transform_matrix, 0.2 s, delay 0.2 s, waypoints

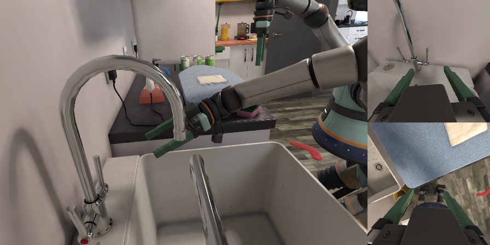R 406 66 1104, 0 0 -100, 0 -100 0, 80. L 580 586 993, 67 67 -33, 71 -70 0, 80. Camera 310 971 1262, 39 -81 -43, -91 -41 -6
right matrix: 1.000 -0.001 0.001 0.406 -0.001 -1.000 0.001 0.066 0.001 -0.001 -1.000 1.104; gripper: 0.080
left matrix: 0.231 0.710 0.665 0.580 0.240 -0.704 0.668 0.586 0.943 0.005 -0.333 0.993; gripper: 0.080

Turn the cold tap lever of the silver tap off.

done
